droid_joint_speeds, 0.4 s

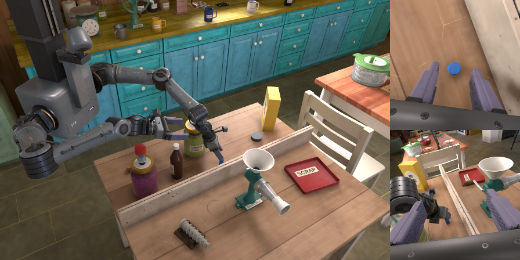R joints 112 39 -104 114 -22 -30 -62, 611 4 385, 78 57 -26, 59 -81 0, 94. L joints 93 16 -112 53 -60 -9 -30, 737 222 84, 44 17 -88, 36 -93 0, 49. Torso joints 402. Base. Camera 983 -871 1180, -26 72 -64, 94 35 2

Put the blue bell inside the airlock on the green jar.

[0.00, 0.00, 0.00, 0.00, 0.00, 0.00, 0.00, 0.00, -0.14, -0.13, -0.05, -0.33, 0.12, 0.07, -0.11, 0.82, 0.000, 0.000, 0.000, 0.000]
